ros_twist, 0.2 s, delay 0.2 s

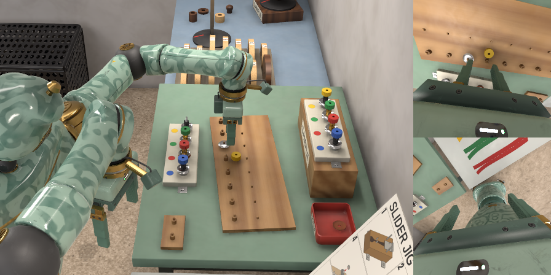R 348 32 231, 0 0 -100, 0 -100 0, 110. L 416 530 80, -1 0 -100, 32 -95 -1, 42. Base. Camera 746 -656 1014, -25 75 -61, 95 32 1

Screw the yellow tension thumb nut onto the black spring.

right_twist: {linear: {x: 0.000, y: 0.000, z: 0.000}, angular: {x: 0.00, y: 0.00, z: 0.00}}
right_gripper: {position: 0.110}
left_twist: {linear: {x: 0.009, y: -0.003, z: -0.010}, angular: {x: 0.00, y: 0.00, z: 0.00}}
left_gripper: {position: 0.042}
cmd_vel: {linear: {x: 0.000, y: 0.000}, angular: {z: 0.00}}
